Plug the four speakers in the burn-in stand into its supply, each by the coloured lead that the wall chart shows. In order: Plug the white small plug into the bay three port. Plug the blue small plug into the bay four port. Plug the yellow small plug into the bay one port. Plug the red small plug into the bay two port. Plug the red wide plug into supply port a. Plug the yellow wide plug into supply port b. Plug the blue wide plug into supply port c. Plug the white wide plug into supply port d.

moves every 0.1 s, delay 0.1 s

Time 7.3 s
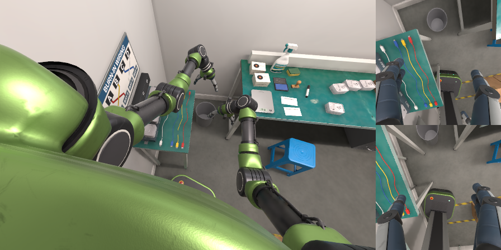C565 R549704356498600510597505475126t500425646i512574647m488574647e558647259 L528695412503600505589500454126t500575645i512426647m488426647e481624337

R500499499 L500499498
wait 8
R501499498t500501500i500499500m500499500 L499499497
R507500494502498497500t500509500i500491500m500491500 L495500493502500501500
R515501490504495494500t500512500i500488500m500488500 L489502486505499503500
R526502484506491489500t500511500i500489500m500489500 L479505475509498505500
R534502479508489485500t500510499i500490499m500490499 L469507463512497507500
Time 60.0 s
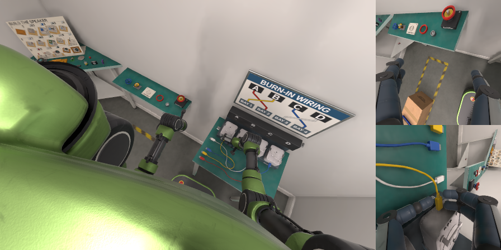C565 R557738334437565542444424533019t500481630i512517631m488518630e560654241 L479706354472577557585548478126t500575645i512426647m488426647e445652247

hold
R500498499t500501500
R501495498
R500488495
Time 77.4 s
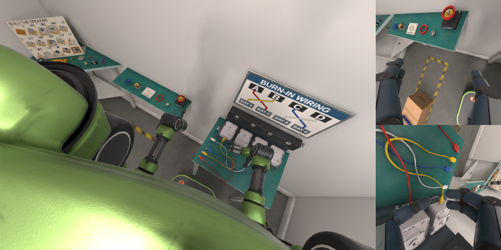C565 R565726312444576534421440505025t500478630i512520631m488521631e552656215 L479706354472577557585548478126t500575645i512426647m488426647e445652247

R469500488509484483500
R468500488508484483500
R467501488508484482500
R466501488507483482500
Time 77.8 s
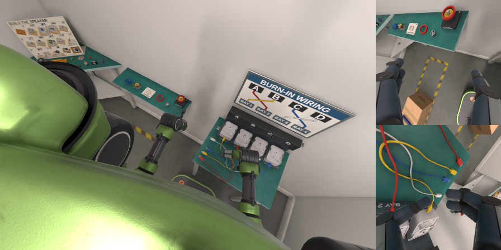C565 R555726308455583531411457485025t500478630i512521631m488521631e551655205 L479706354472577557585548478126t500575645i512426647m488426647e445652247

R465501487506483482500
R465501487505483482500
R465501487504483482500
R465502488503482482500
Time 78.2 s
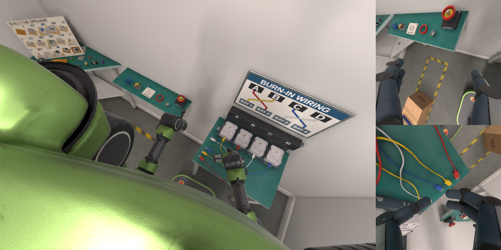C565 R542727304469591528409481463025t500478630i512521631m488521631e557653199 L479706354472577557585548478126t500575645i512426647m488426647e445652247

R465502489501482483500
R466505490500482483500
R469509493499482483500
R472515498499482483500
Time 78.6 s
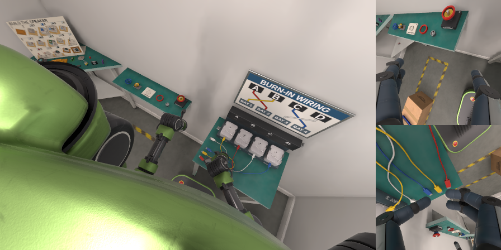C565 R533729301481595524415497447025t500478630i512521631m488521631e562654202 L479706354472577557585548478126t500575645i512426647m488426647e445652247

R476521503499481483500
R479524506498482485500
R483525507498483486500
R487520506499487490500
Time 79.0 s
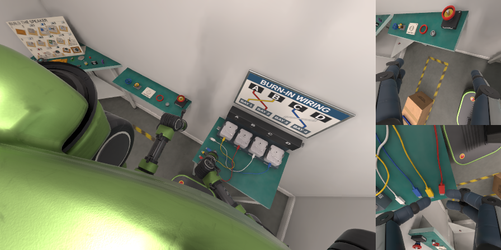C565 R526736302494598520429510431025t500478630i512521631m488521631e560655210 L479706354472577557585548478126t500575645i512426647m488426647e445652247

R492514504499491493500
R495508502500494496500
R497504501
hold
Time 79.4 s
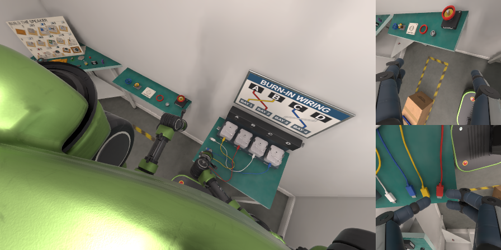C565 R524740304499598519436514424025t500478630i512521631m488521631e559656214 L479706354472577557585548478126t500575645i512426647m488426647e445652247

hold
R500500499500500500500
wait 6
R501504500497500499500
R500510501493499497500
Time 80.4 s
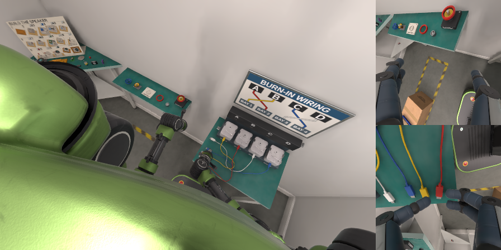C565 R524741304500598518436514424025t500478630i512521631m488521631e558656214 L479706354472577557585548478126t500575645i512426647m488426647e445652247

R499517502489499496500
R499522502487499495500
R499523502489499496500
R500521500492499497500
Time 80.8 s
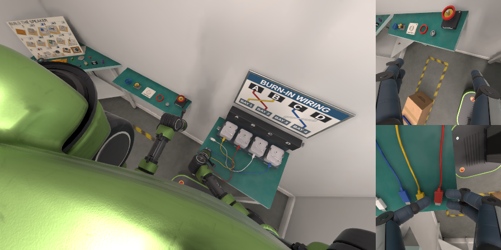C565 R524747304504600506438507422025t500478630i512521631m488521631e553656222 L479706354472577557585548478126t500575645i512426647m488426647e445652247

R500515500
R500509499
R500504499
R500502499
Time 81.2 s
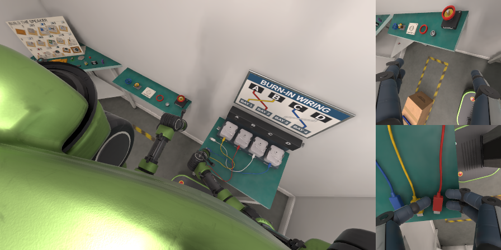C565 R524751304506600502438505421025t500478629i512520630m488520630e551656225 L479706354472577557585548478126t500575645i512426647m488426647e445652247

hold
Rm500500501
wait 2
Rt500505500i500495500m500496501
hold
Rt500505500m500496501
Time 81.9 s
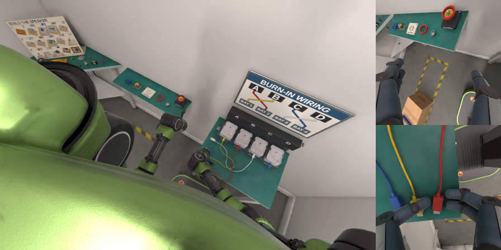C565 R523751304505600502438505421019t500481629i512517630m488518630e551656225 L479706354472577557585548478126t500575645i512426647m488426647e445652247

Rt500505500i500495500m500496500
Ri500495500m500496500
Rt500504500i500495500m500496500
Rt500499500i500495500m500501500
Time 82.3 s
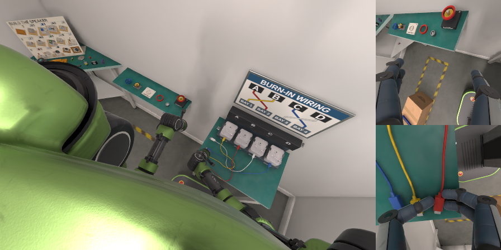C565 R523751304505600502438505421012t500485629i512513631m488515630e551656225 L479706354472577557585548478126t500575645i512426647m488426647e445652247

Rt500505497i500496498m500496499
Rt500512493i500492495m500492496
Rt500516489i500489493m500488494
Rt500515491
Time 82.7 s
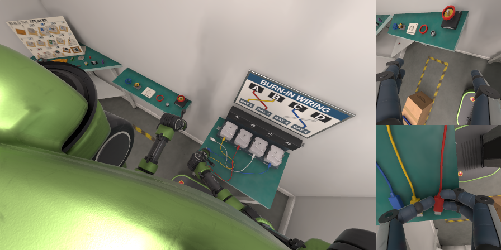C565 R524751304506600502438505421009t500487628i512511630m488514630e551656225 L479706354472577557585548478126t500575645i512426647m488426647e445652247

hold
R501500499t500513493
R500498499
R500493499501501501500
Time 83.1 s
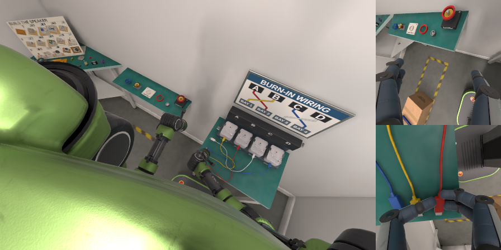C565 R523751304505600502438505421008t500488627i512511630m488515630e551656225 L479706354472577557585548478126t500575645i512426647m488426647e445652247

R500486499503502501500
R500475499506504503500
R499464499510506505500
R499455498513509508500
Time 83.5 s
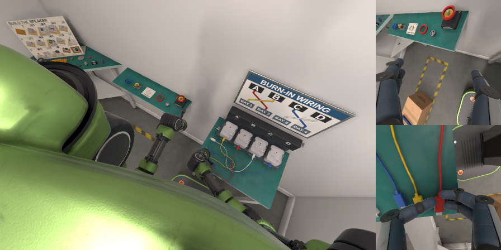C565 R523746304504600506436507423007t500489627i512511630m488515631e554656220 L479706354472577557585548478126t500575645i512426647m488426647e445652247

R498449498516511510500
R499446499517512512500
R501445500518513513500
R506450501517513513500
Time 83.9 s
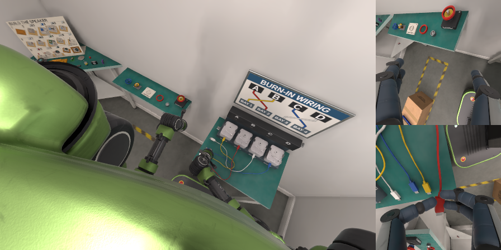C565 R523730305494597523426512433007t500489627i512511630m488515631e561655210 L479706354472577557585548478126t500575645i512426647m488426647e445652247

R513458503517514513500
R523468505517514512500
R534477508517515512500
R543483509516517511500
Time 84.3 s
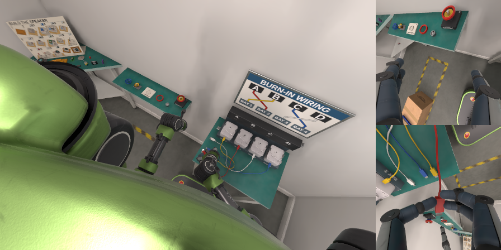C565 R527716306486589543415511448007t500489627i512511630m488515631e566653200 L479706354472577557585548478126t500575645i512426647m488426647e445652247

R550484511514519510500
R554484513510520509500
R558482516505521509500
R558483517499521508500
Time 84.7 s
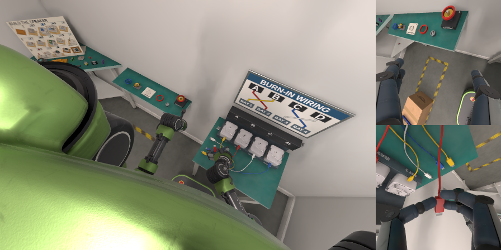C565 R543710311486580558405507468007t500489627i512511630m488515631e563651193 L479706354472577557585548478126t500575645i512426647m488426647e445652247

R556483518494521508500
R548486520489519509500
R536489524485517510500
R524493529483515511500
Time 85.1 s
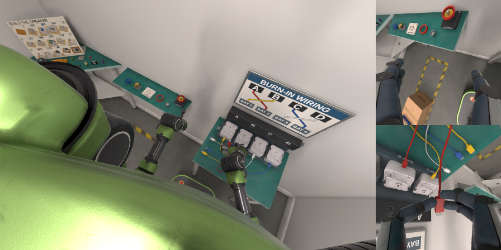C565 R563705318491584554400493493007t500489627i512511630m488515631e555654201 L479706354472577557585548478126t500575645i512426647m488426647e445652247

R513497534481514511500
R507500537481513511500
R503501537480512511500
R502502536480512510500
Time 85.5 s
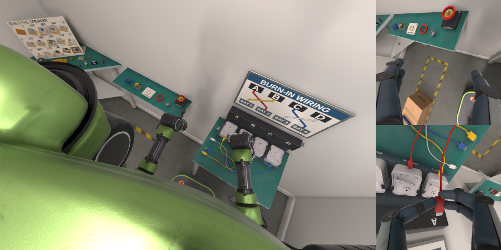C565 R566705328487591539402482509007t500489627i512511630m488515631e554656224 L479706354472577557585548478126t500575645i512426647m488426647e445652247

R501504535479512510500
R501506533480512508500
R502508530480512507500
R503509526483510506500
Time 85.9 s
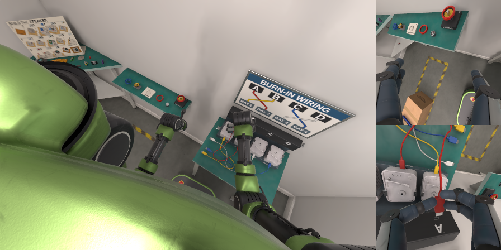C565 R567708340480596517408476530007t500489627i512511630m488515631e556651249 L479706354472577557585548478126t500575645i512426647m488426647e445652247

R503510522486508504500
R502509517491505503500
R502509513
R501507509
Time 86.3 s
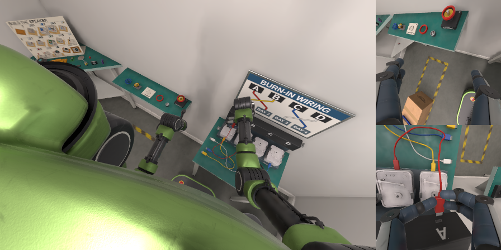C565 R567711346477597506411476539007t500489627i512511630m488515631e557645264 L479706353472577557585548478126t500575645i512426647m488426647e445652246

R501505506
R501503504
hold
hold
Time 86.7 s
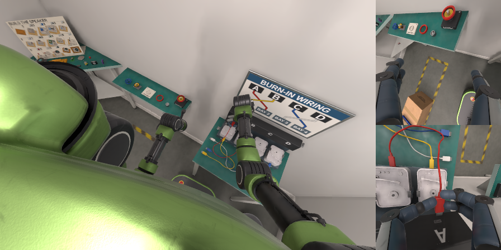C565 R568713348477597506411476540007t500489627i512511630m488515631e558644266 L479706354472577557585548478126t500575645i512426647m488426647e445652246

hold
hold
R503499503498501501500
R506499506497502503500
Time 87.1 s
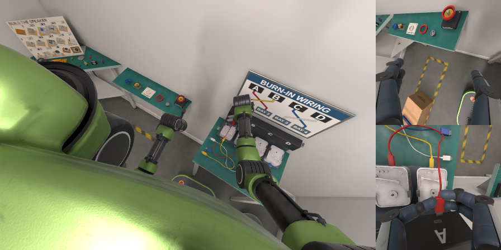C565 R568713349477597506411476540007t500489627i512511630m488515631e558644267 L479706354472577557585548478126t500575645i512426647m488426647e445652246

R508498508497502503500
R507499508498501502500
R505498508
R505498507
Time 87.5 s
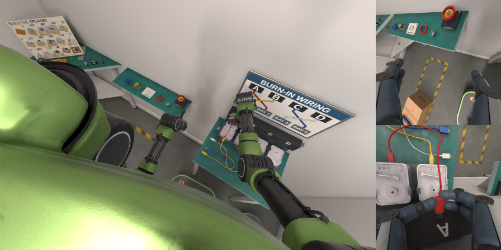C565 R570713352474597503413475542007t500489627i512511630m488515631e559640272 L479706354472577557585548478126t500575645i512426647m488426647e445652246

R505497507
R506497508
R507497510
R508497512
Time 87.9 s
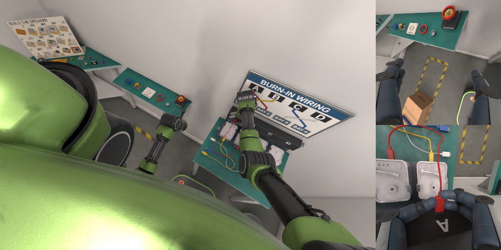C565 R571712354474597502413475542007t500489627i512511630m488515631e561638276 L479706354472577557585548478126t500575645i512426647m488426647e446652247

R508497511
hold
hold
hold
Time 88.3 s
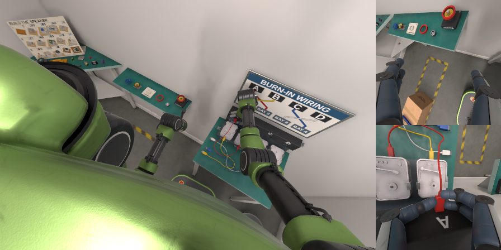C565 R572712355474597502413475542007t500489627i512512630m488516631e561637278 L479706354472577557585548478126t500575645i512426647m488426647e446652248

hold
hold
hold
R503498503
R501498500
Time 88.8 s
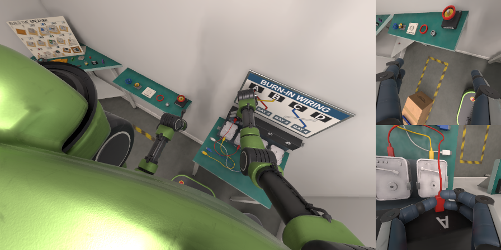C565 R572712355474597503413475542007t500489627i512512630m488516631e561637277 L479706354472577557585548478126t500575645i512426647m488426647e446652248

R500498498
R499499497
hold
hold
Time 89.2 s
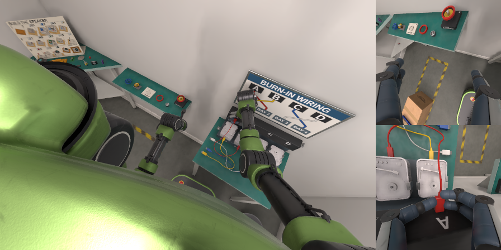C565 R571712353474597503413475542007t500489627i512511630m488516631e560639274 L479706354472577557585548478126t500575645i512426647m488426647e445652246

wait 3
Ri500489494
Rt500507495i500493496m500491494
Rt500497500i500502499m500499497
Rt500490503i500508501m500504499
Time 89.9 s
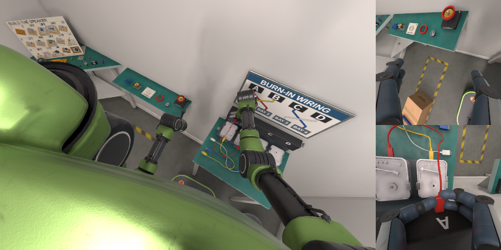C565 R571712353474597503413475542009t500488627i512512629m488516631e560639274 L479706353472577557585548478126t500575645i512426647m488426647e445652246

Rt500490503i500510501m500505499
Rt500491502
Rt500497501i500504501
Ri500501500
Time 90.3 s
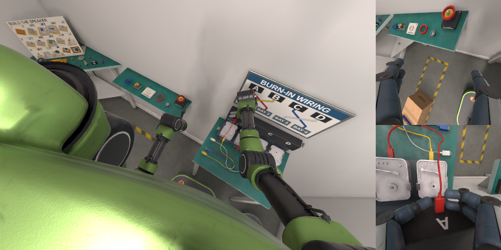C565 R571712353474597503413475542026t500478630i512521631m488521630e560639274 L479706354472577557585548478126t500575645i512426647m488426647e445652246

R500499499
R501497499
R501494498
R500490497502499499500
R498488495504497498500
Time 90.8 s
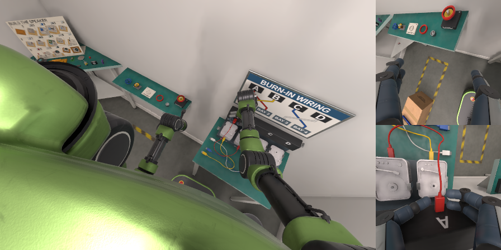C565 R571711353474597503413475542025t500478630i512521630m488521630e560639273 L479706354472577557585548478126t500575645i512426647m488426647e445652246

R494487491508494497500
R490487487512491495500
R485489484516489494500
R482492481519488493500
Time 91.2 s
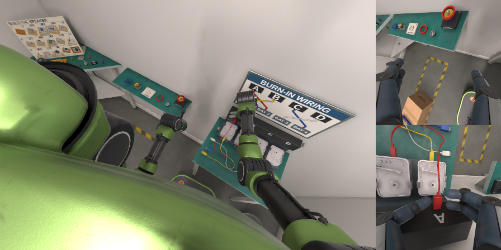C565 R569707350478597513408475531025t500478630i512521630m488521630e557646262 L479706353472577557585548478126t500575645i512426647m488426647e445652246

R481495480520487492500
R481497479520487491500
R481499479520487490500
R480501478520487490500
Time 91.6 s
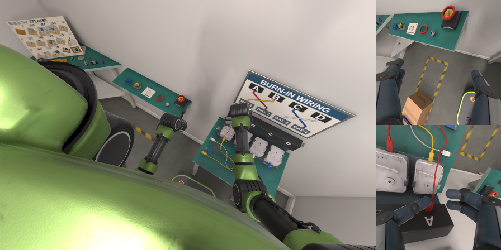C565 R563706345485594531403480512025t500478630i512521630m488521630e554653243 L479706354472577557585548478126t500575645i512426647m488426647e445652247

R479502478520486490500
R478502477519486490500
R477501476518486489500
R476502474518486489500
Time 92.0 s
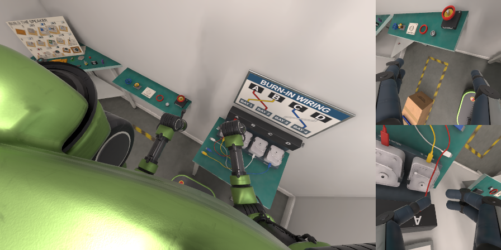C565 R557706339489588547401490496025t500478630i512521630m488521630e553656224 L479706354472577557585548478126t500575645i512426647m488426647e445652247

R474502473517485488500
R472503471515484487500
R470502470512483486500
R469502469509482486500
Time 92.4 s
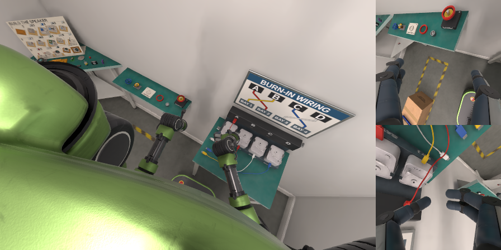C565 R548707331492579560403507478025t500478630i512521630m488521630e557655208 L479706354472577557585548478126t500575645i512426647m488426647e445652247

R468502468505481486500
R468503468501481486500
R469503470496481486500
R472506473492481486500
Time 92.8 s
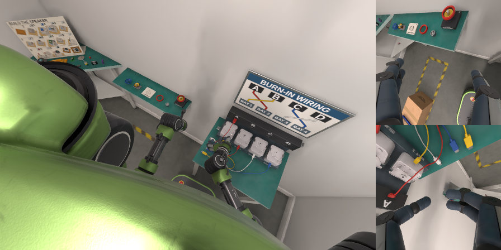C565 R536708320492578562413525457025t500478630i512521630m488521630e563654201 L479706354472577557585548478126t500575645i512426647m488426647e445652247

R477513479489481486500
R482522484488482486500
R488534490486483487500
R494543495485484487500
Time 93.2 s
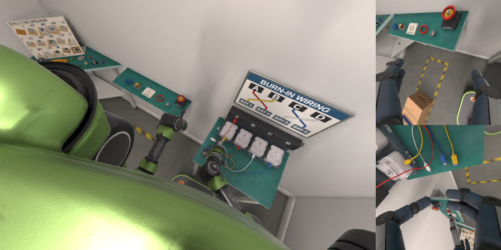C565 R530714313494587550429531437025t500478630i512521630m488521630e565654202 L479706354472577557585548478126t500575645i512426647m488426647e445652247

R497549499484484488500
R499550501484484489500
R500547501485485491500
R500542501486486492500
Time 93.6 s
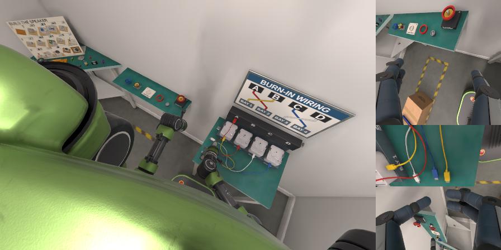C565 R529729313498594534444527422025t500478630i512521630m488521630e560655209 L479706354472577557585548478126t500575645i512426647m488426647e445652247

R500532500489489494500
R500522500492492496500
R500512500
R500506499497498499500
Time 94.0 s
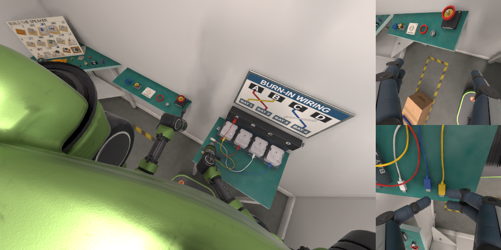C565 R529740313501598522456520412025t500478630i512521630m488521630e557656214 L479706354472577557585548478126t500575645i512426647m488426647e445652247

hold
R499501499
R500500499
hold
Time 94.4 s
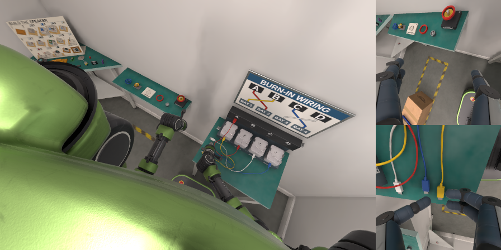C565 R529741313501598520457519412025t500478630i512521630m488521630e557656215 L479706354472577557585548478126t500575645i512426647m488426647e445652247

hold
R500504500497499499500
R499509500494499499500
R498516501489498498500
R498522501487498497500
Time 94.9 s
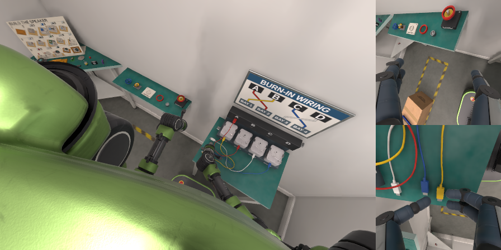C565 R529744313502599513459513410025t500478630i512521630m488521630e555656218 L479706354472577557585548478126t500575645i512426647m488426647e445652247

R499523502489498497500
R500521500492498498500
R500515499
R500509499
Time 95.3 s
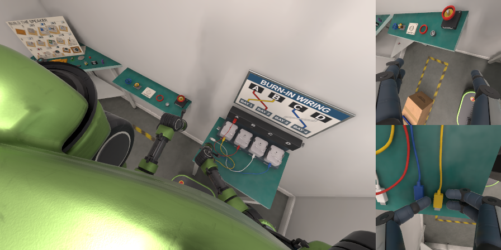C565 R529751313504600504461505408025t500478630i512521630m488521630e552656225 L479706354472577557585548478126t500575645i512426647m488426647e445652247

R499504499
hold
Rm500499501
hold
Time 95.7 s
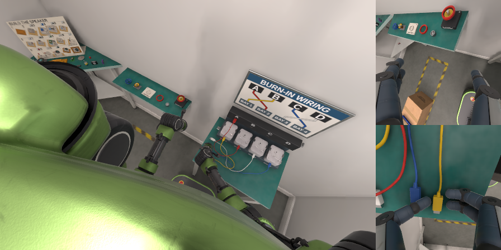C565 R529751313504600504461505408025t500479629i512521630m488520630e552656226 L479706354472577557585548478126t500575645i512426647m488426647e445652247

hold
Rt500505500i500495500m500496501
Rm500496501
Rt500505500m500495500
Rt500505500i500495500m500495500
Rt500505500i500495500m500496500
